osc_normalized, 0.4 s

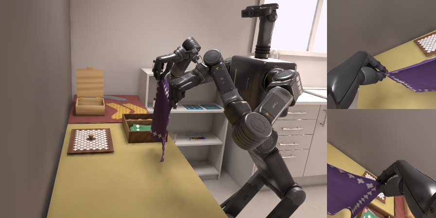R 446 -123 376, 32 4 -95, 94 7 32, 0, tips 15 40 125, 24 49 125, 7 50 127, -10 43 56, -22 42 51. L 446 138 320, 16 -17 -97, -98 -16 -13, 0, tips 15 -47 124, 25 -53 127, 3 -43 123, -10 -43 56, -22 -42 51. Base. Camera 755 1088 587, -26 -92 -28, -96 25 7

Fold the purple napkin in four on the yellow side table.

[-0.094, 0.010, -0.106, -0.036, 0.349, -0.080, 0.99, 0.000, 0.000, 0.000, 0.000, 0.000, 0.000, 0.000, 0.000, 0.000, 0.000, 0.000, 0.000, 0.000, 0.000, 0.000, -0.101, 0.052, 0.162, 0.233, 0.121, -0.169, 1.00, 0.000, 0.000, 0.000, 0.000, 0.000, 0.000, 0.000, 0.000, 0.000, 0.000, 0.000, 0.000, 0.000, 0.000, 0.000, 0.000, 0.000, 0.000]
